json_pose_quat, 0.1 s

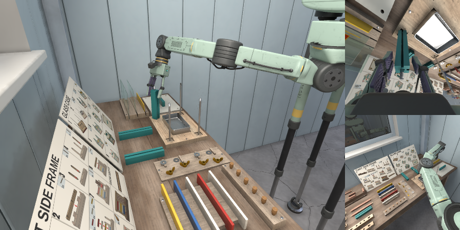R 747 -434 880, 33 22 -92, -57 82 0, 47. Base. Camera 1004 507 1252, -31 -84 -45, -94 35 -1
{"arm": {"position": [0.747, -0.434, 0.880], "rotation": [0.193, -0.290, 0.935, 0.060], "gripper": 0.047}, "base": [0.000, 0.000, 0.000]}

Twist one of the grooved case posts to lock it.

{"arm": {"position": [0.748, -0.434, 0.884], "rotation": [0.060, -0.295, 0.953, 0.020]}}
